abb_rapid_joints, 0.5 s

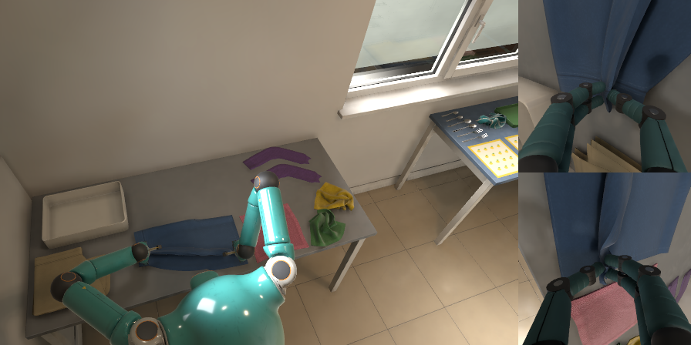R joints 114 46 -148 144 23 -62 155, 327 -237 45, 46 -11 -88, 87 -15 48, 0, tips 0 -9 144, 12 8 145, -12 7 146. L joints 87 54 -100 108 -130 51 -99, 515 143 44, 47 -10 -87, -86 16 -48, 2, tips 0 12 143, 12 -7 146, -12 -8 146. Torso joints 487. Base. Camera -384 170 1567, 54 -36 -76, -49 -87 7
T_ROB_R: MoveAbsJ [114.0,45.6,-147.5,143.7,23.1,-61.8,155.0], vmax, fine, tool0;
T_ROB_R: g_MoveTo 0.0;
T_ROB_R: Set_thumb [0.0,-8.8,143.5];
T_ROB_R: Set_index [11.5,7.7,145.0];
T_ROB_R: Set_middle [-11.5,7.5,145.6];
T_ROB_L: MoveAbsJ [87.2,54.0,-100.0,107.8,-130.4,51.3,-98.7], vmax, fine, tool0;
T_ROB_L: g_MoveTo 2.2;
T_ROB_L: Set_thumb [0.0,12.0,143.4];
T_ROB_L: Set_index [11.5,-6.5,145.8];
T_ROB_L: Set_middle [-11.5,-8.0,146.3];
Set_torso [486.6];
Set_base [0.0,0.0,0.0];

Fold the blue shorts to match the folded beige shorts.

T_ROB_R: MoveAbsJ [118.9,49.9,-147.2,143.5,31.9,-51.5,146.6], vmax, fine, tool0;
T_ROB_R: g_MoveTo 60.9;
T_ROB_R: Set_thumb [0.0,-39.2,145.7];
T_ROB_R: Set_index [11.5,38.3,146.7];
T_ROB_R: Set_middle [-11.5,38.2,146.6];
T_ROB_L: MoveAbsJ [89.9,54.6,-100.4,108.1,-121.4,52.6,-103.4], vmax, fine, tool0;
T_ROB_L: g_MoveTo 60.7;
T_ROB_L: Set_thumb [0.0,40.0,145.5];
T_ROB_L: Set_index [11.5,-37.8,147.0];
T_ROB_L: Set_middle [-11.5,-38.6,146.1];
